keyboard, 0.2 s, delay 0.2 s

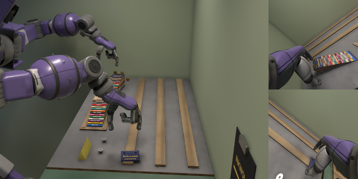R -29 470 918, 1 100 0, 100 -1 2, 49, tips 15 3 124, 15 90 126, 7 44 74, -10 40 66. L -129 436 1524, 0 100 0, -100 0 7, 48, tips 15 -3 124, 15 -90 126, 6 -44 74, -10 -40 66. Base. Camera 558, 0 35 94, 100 0 0

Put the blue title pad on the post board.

R> d4 f21 s12 q1
